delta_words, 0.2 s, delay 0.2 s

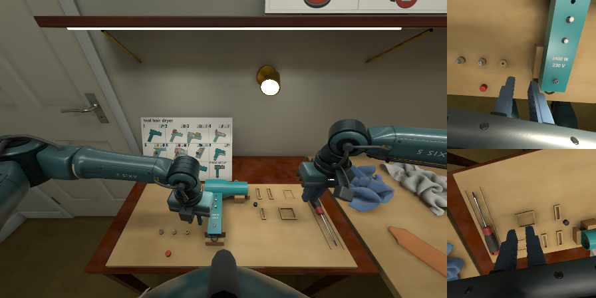R 251 377 256, 0 100 1, -100 0 0, 14. L -86 452 228, 0 100 0, 99 0 -16, 21. Base. Head 0 38. Camera 1290, 0 61 79, 100 0 0

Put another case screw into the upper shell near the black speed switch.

R right 0 L left 78 down 20 away 3 ccw 8
